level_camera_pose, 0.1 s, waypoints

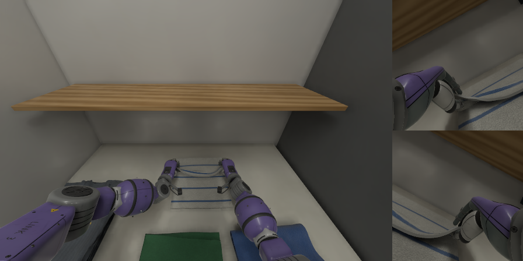R 146 607 512, -15 77 62, 1 -63 78, 12, tips 15 34 124, 21 60 125, 4 60 125, -13 61 122. L -109 608 505, 16 77 62, -1 63 -78, 12, tips 15 -33 124, 21 -60 125, 4 -61 125, -13 -61 122. Base. Head 0 34. Camera 1453, 0 56 83, 100 0 0
R536652378485577562501437578012t500500500i500500500m500500500r500500500 L473652376516577562499563422012t500500500i500500500m500500500r500500500 B500500500 E500500

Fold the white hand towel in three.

R536652378485577562501437578016t500498500i500502500m500502500r500502500 L473652377516577562499563422017t500502500i500498500m499498500r500498500 B499500500
